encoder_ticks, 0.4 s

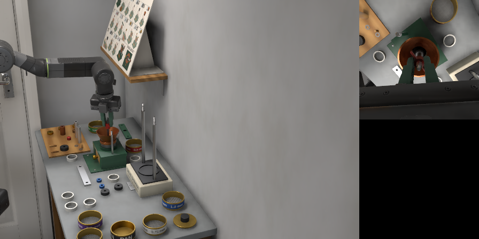R joints 58 34 59 9 82 -63, 335 -507 175, 17 2 -99, 7 -100 0, 18. Torso joints 273. Base. Camera -1303 -1129 989, 89 18 -42, 21 -98 2
2713,2440,2718,2149,2985,1330,18,273,0,0,2048

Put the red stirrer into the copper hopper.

2713,2454,2763,2150,2925,1320,0,273,0,0,2048
